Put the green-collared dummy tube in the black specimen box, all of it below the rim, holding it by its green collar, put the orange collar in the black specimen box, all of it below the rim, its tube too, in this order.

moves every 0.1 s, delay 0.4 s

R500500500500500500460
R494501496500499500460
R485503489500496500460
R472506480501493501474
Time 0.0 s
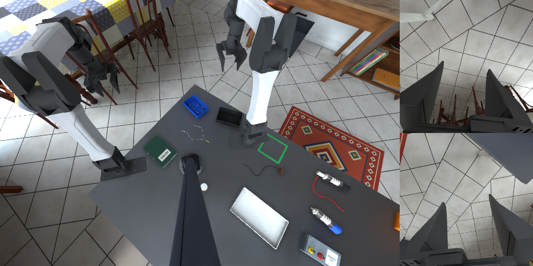C567 R538625392499600500403499475075 L395628354501600501404501474075

R458507472502491501500
R448508468504489502500
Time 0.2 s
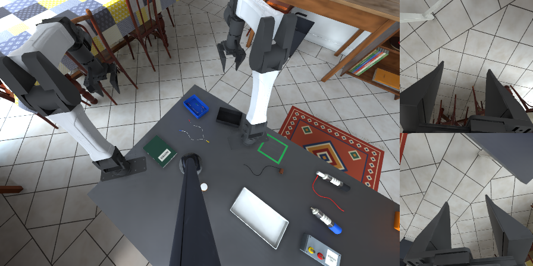C567 R538625392499600500403499475064 L395628354501600501404501474075

R442509466504489502500
R439510464505488503500
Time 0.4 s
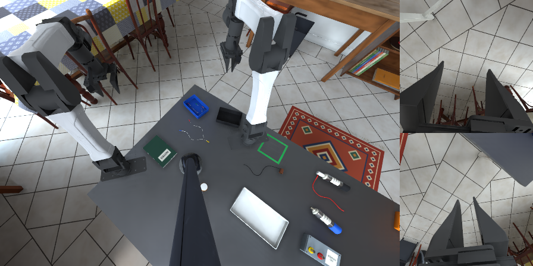C567 R536626390499600499404499473015 L395628354501600501404501474075

R439510463505489503500
R440511463505489503500
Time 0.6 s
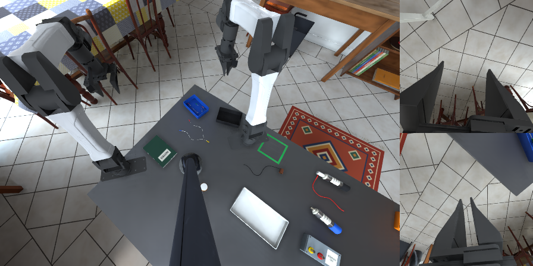C567 R530627385499600499406499467015 L395628354501600501404501474075

R442511465504489503500
R449517472503489502500
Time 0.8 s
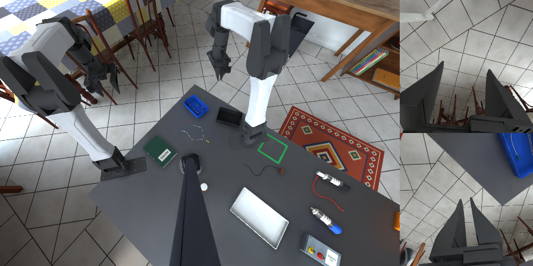C567 R524628380499600499408499461015 L395628354501600501404501474075

R460524481502488501500
R473531491501488499500
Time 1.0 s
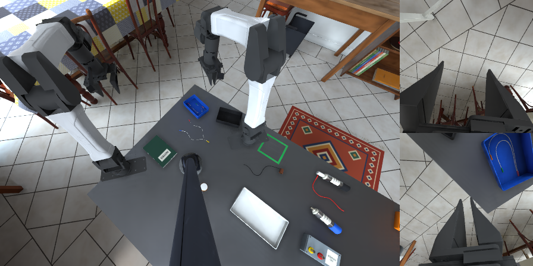C567 R512630372498600501412498452015 L395628354501600501404501474075

R483533500501488499500
R489526505502490499500
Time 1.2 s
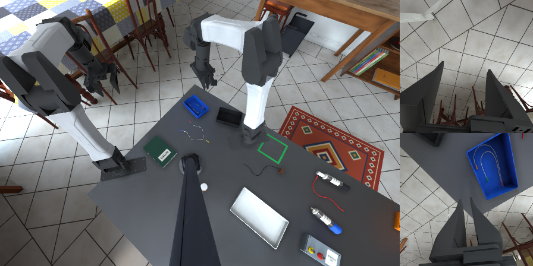C567 R504631366496600502416498446015 L395628354501600501404501474075

R494517507
hold
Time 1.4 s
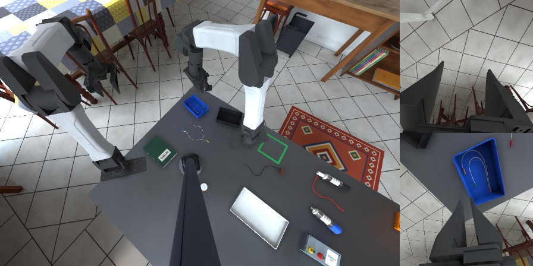C567 R498635362496600501420498440015 L395628354501600501404501474075

hold
R499504503
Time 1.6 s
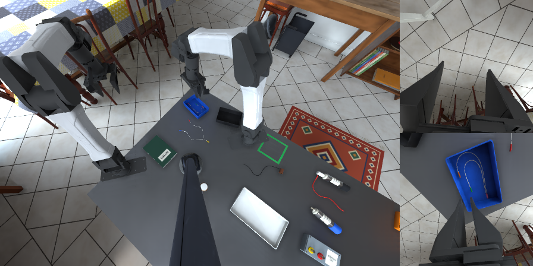C567 R496640361497600500423498437015 L395628354501600501404501474075

R496512501500498498500
R493521500499498497500
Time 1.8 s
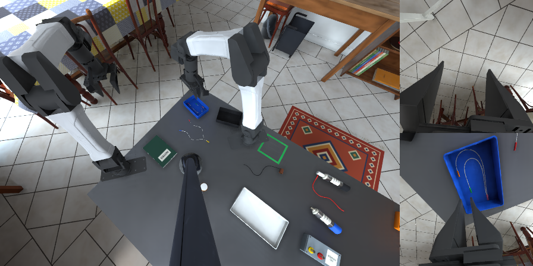C567 R495642362497600501425499434015 L395628354501600501404501474075

R492528501498498497500
R492529502
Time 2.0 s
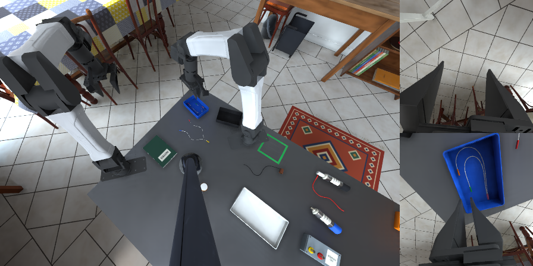C567 R494642362497600502425499433015 L395628354501600501404501474075

R493526503
R495523502
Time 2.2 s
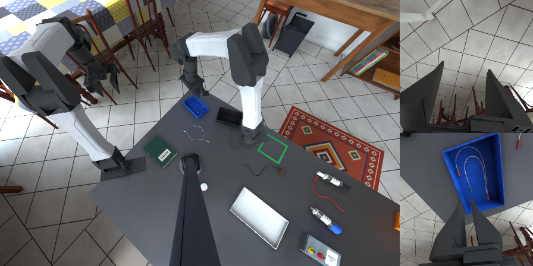C567 R494644362498600501426499433015 L395628354501600501404501474075

R496517502
hold
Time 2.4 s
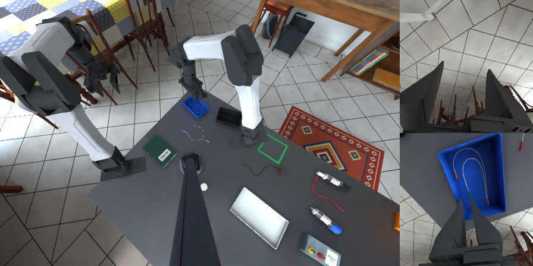C567 R493648361500600499426499432015 L395628354501600501404501474075

hold
R498507502501500500486
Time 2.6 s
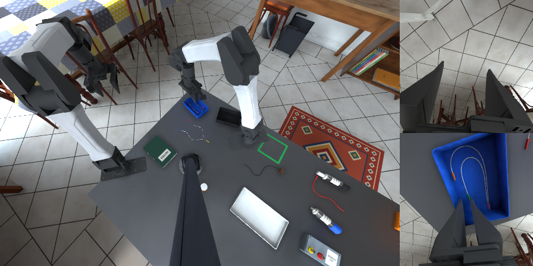C567 R493652361501600499427500432015 L395628354501600501404501474075

hold
R496507502501500501500
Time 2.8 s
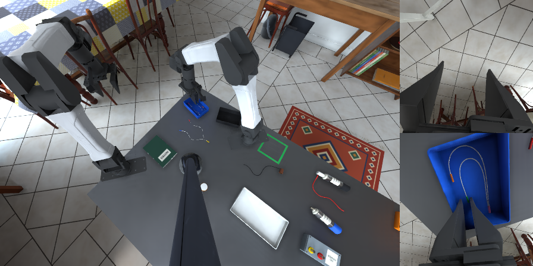C566 R492653361501600499427499432015 L395628354501600501404501474075

hold
hold
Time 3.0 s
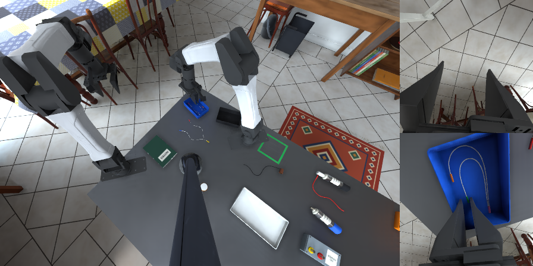C566 R492653361500600499427499432014 L395628354501600501404501474075

hold
R496497503502501502500
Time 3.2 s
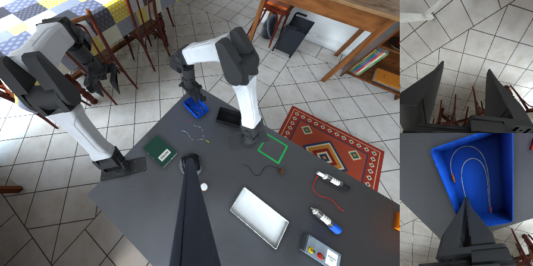C566 R493654361501600499427500432002 L395628354501600501404501474075

R497485503502502503500
R497464502504504505500
R497442500505507507500
R499424495506511509500
R503414489506514511500
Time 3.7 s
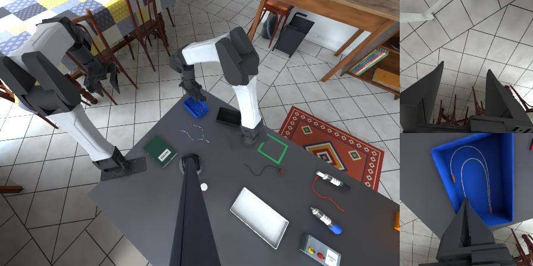C566 R493653361501600499427500432002 L395628354501600501404501474075

R506409482505516513500
R508407477505517516500
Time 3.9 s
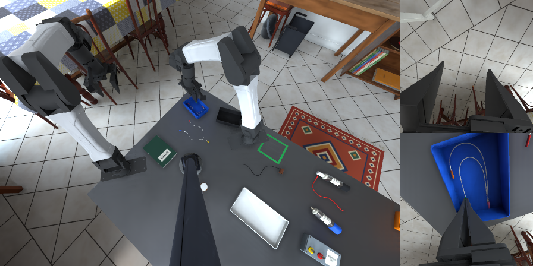C567 R492651362499600501426500432002 L395628354501600501404501474075

R509407473505516519500
R510409470505515522500
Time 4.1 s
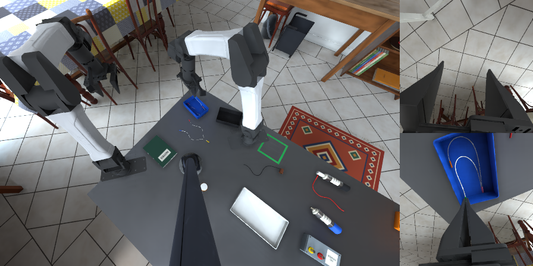C567 R490637363491599507423498436002 L395628354501600501404501474075

R511410467506512524500
R512413466506509526500
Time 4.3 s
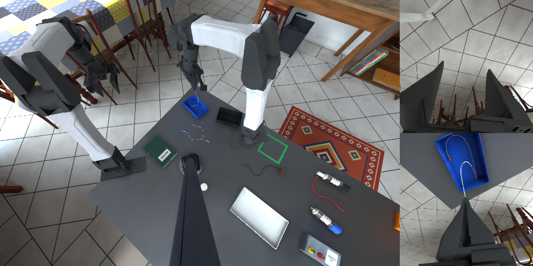C567 R490626363485598512421495439002 L395628354501600501404501474075

R513419465506505526500
R513427465505502526500
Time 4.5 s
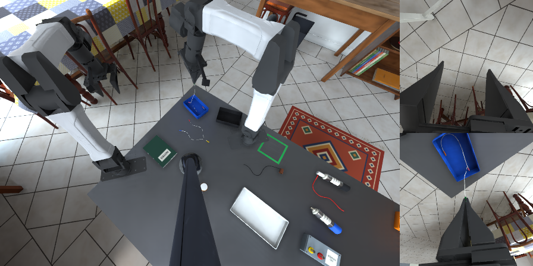C567 R491608359474594520417488446002 L395628354501600501404501474075

R513440465503500522500
R513452465500499519500
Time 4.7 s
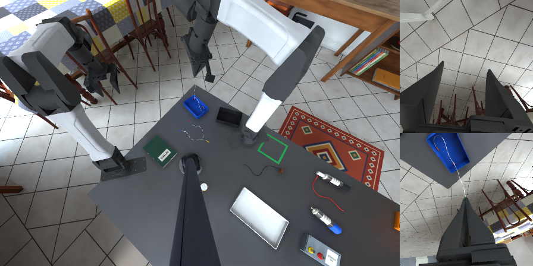C567 R492594356463589526416480450002 L395628354501600501404501474075

R512467466497498515500
R512480467495497512500
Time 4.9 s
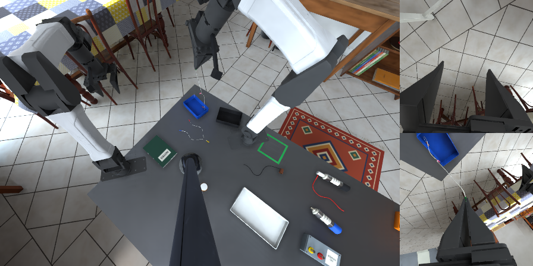C567 R494581351451581532418470451002 L395628354501600501404501474075

R512490466494497510500
R511498466493496509500
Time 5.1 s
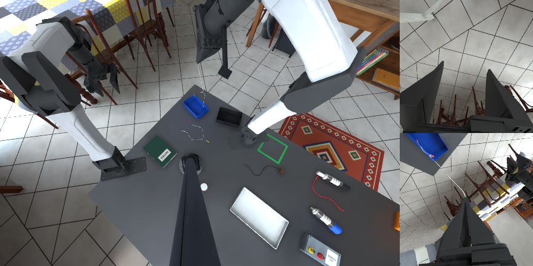C567 R496571347442574535422463449002 L395628354501600501404501474075

R510501467493496509500
R508502469493496509500
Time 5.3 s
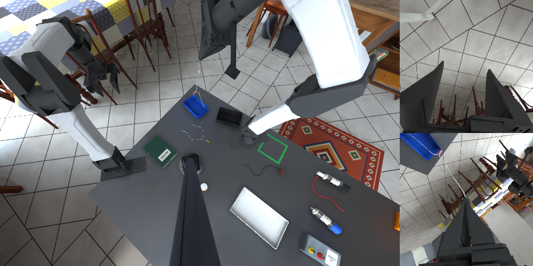C567 R498566342436569534426457449002 L395628354501600501404501474075

R506501470492495509500
R506500470491495508500
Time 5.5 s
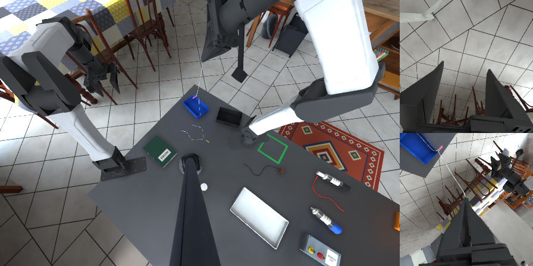C567 R501565338433567532429453448002 L395628354501600501404501474075

R507500470490495507500
R508501469489494506500
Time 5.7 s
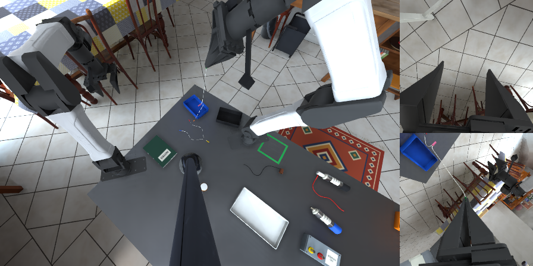C567 R503566333430565529431449449002 L395628354501600501404501474075

R508503470488494505500
R509504471488494503500
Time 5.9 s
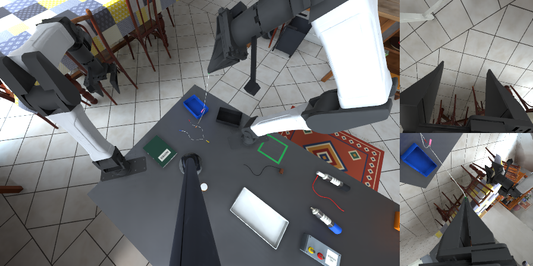C567 R504566330428564526433446449002 L395628354501600501404501474075

R508504474489495502500
R506503479491496501500
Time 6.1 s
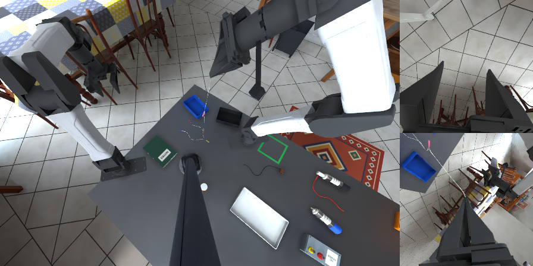C567 R506566326426563523436442450002 L395628354501600501404501474075

hold
hold
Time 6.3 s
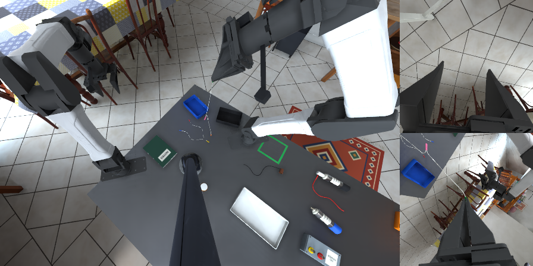C567 R507567322423561517439437451002 L395628354501600501404501474075

R502501494496499500500
R501501496
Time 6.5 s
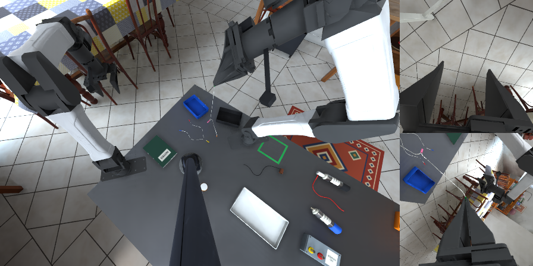C567 R509567318422561513441435452002 L395628354501600501404501474075

hold
hold
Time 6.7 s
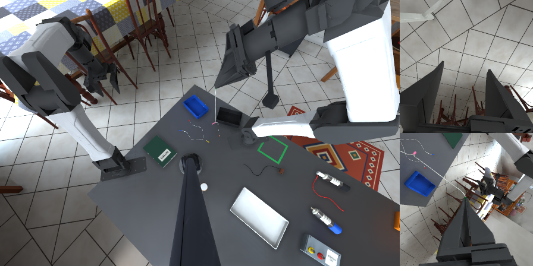C567 R509567317422561511442434453002 L395628354501600501404501474075

hold
hold
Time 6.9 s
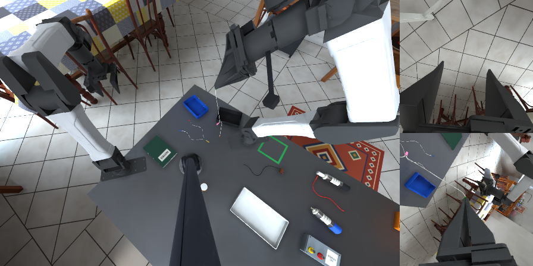C567 R509567316421561510442433454002 L395628354501600501404501474075

hold
hold
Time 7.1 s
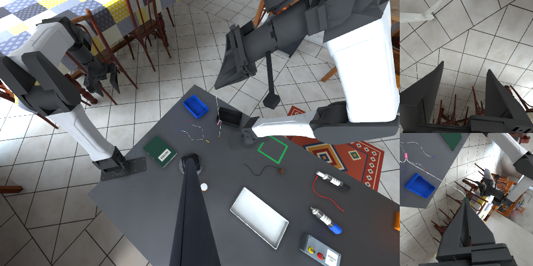C567 R509567316421561510442433454002 L395628354501600501404501474075

hold
hold
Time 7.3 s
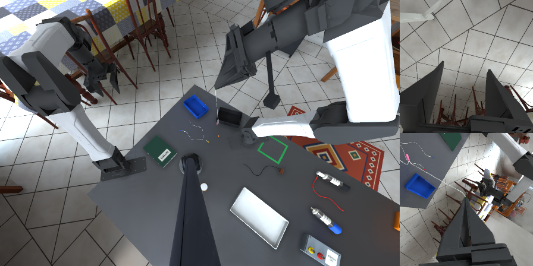C567 R509567316421561509442433454002 L395628354501600501404501474075

hold
hold
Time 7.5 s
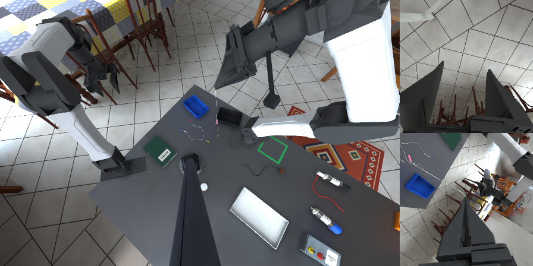C567 R509567316421561509442433454002 L395628354501600501404501474075

hold
hold
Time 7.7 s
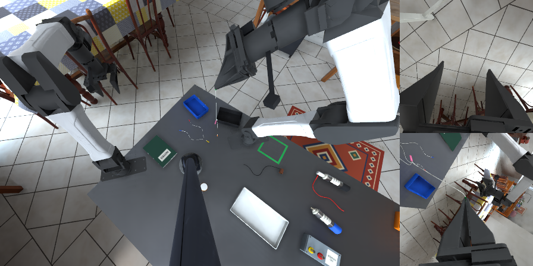C567 R509567316421561509442433454002 L395628354501600501404501474075

hold
hold
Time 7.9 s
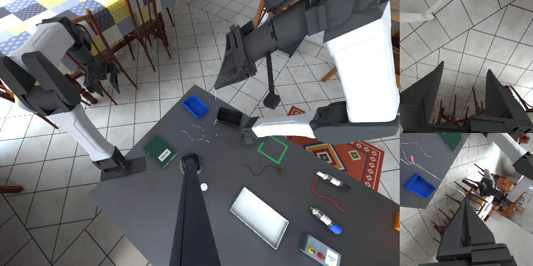C567 R509567316421561509442433454002 L395628354501600501404501474075

hold
hold
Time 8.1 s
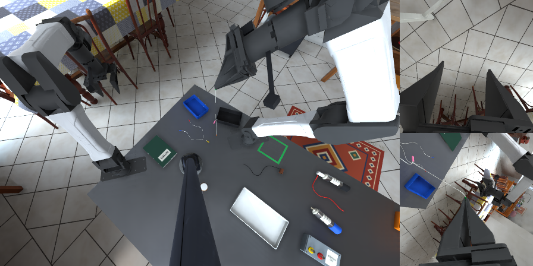C567 R509567316421561509442433454002 L395628354501600501404501474075

hold
hold
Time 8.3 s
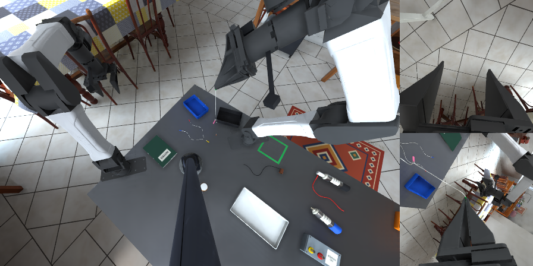C567 R509567316421561509442433454002 L395628354501600501404501474075

hold
hold
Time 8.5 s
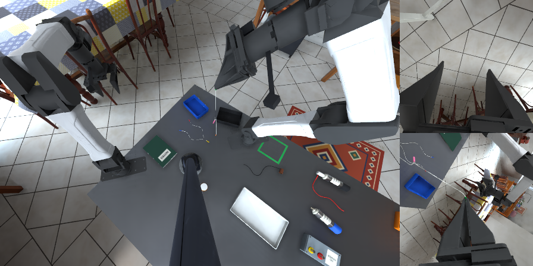C567 R509567316421561509442433454002 L395628354501600501404501474075

hold
hold
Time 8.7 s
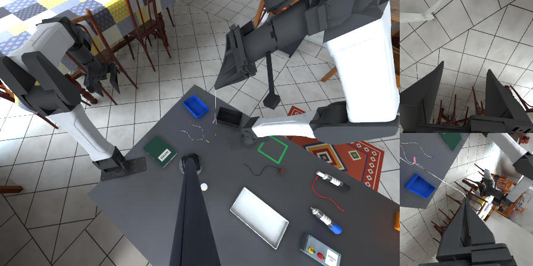C567 R509567316421561509442433454002 L395628354501600501404501474075

hold
hold
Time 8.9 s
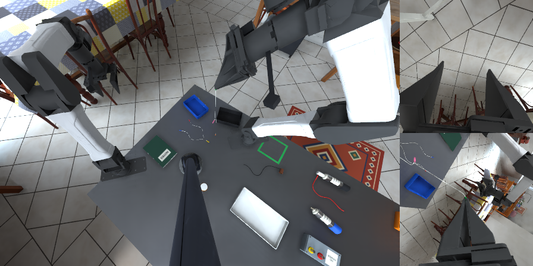C567 R509567316421561509442433454002 L395628354501600501404501474075

hold
hold
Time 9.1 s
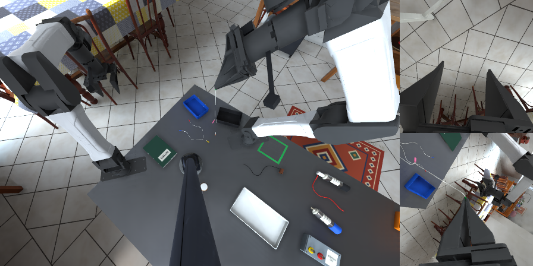C567 R509567316421561509442433454002 L395628354501600501404501474075

hold
hold
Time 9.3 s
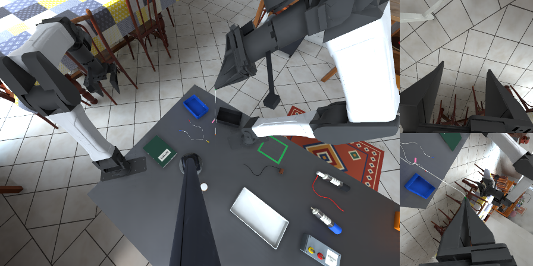C567 R509567316421561509442433454002 L395628354501600501404501474075

hold
hold
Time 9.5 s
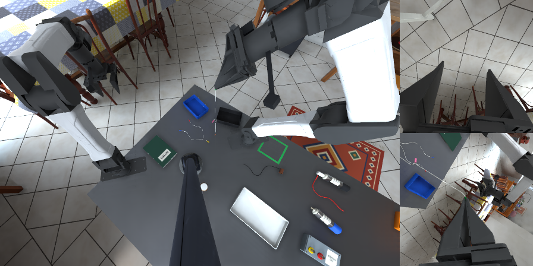C567 R509567316421561509442433454002 L395628354501600501404501474075

hold
hold
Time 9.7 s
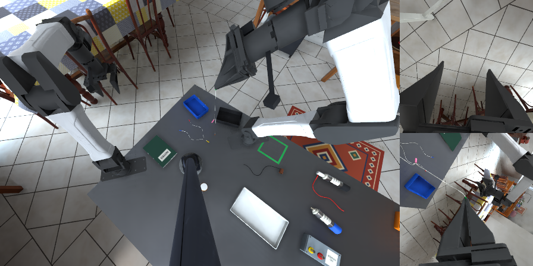C567 R509567316421561509442433454002 L395628354501600501404501474075

hold
hold
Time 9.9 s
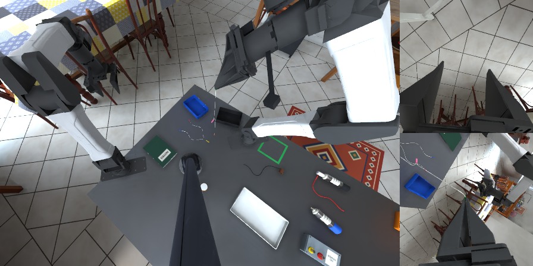C567 R509567316421561509442433454002 L395628354501600501404501474075

hold
hold
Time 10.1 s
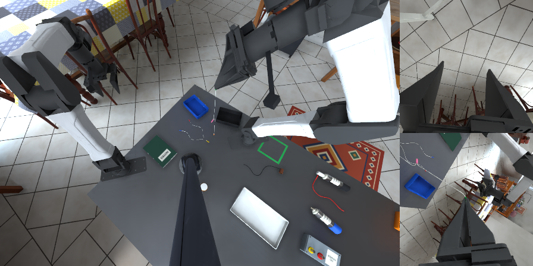C567 R509567316421561509442433454002 L395628354501600501404501474075

hold
hold
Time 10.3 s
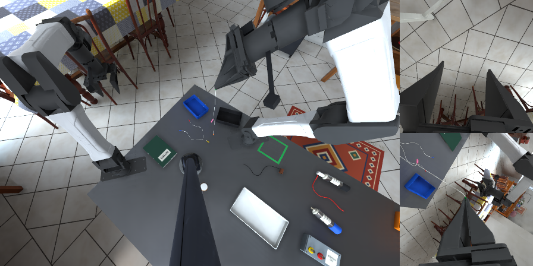C567 R509567316421561509442433454002 L395628354501600501404501474075

hold
hold
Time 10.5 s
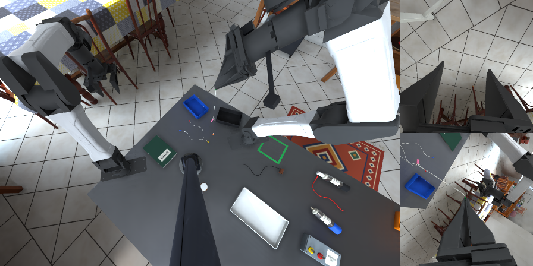C567 R509567316421561509442433454002 L395628354501600501404501474075

hold
hold
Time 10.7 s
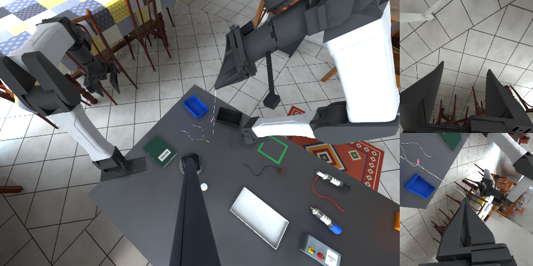C567 R509567316421561509442433454002 L395628354501600501404501474075

hold
hold
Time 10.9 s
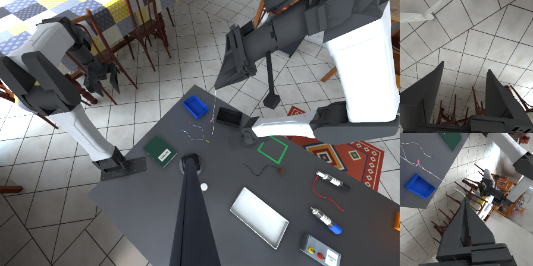C567 R509567316421561509442433454002 L395628354501600501404501474075

hold
hold
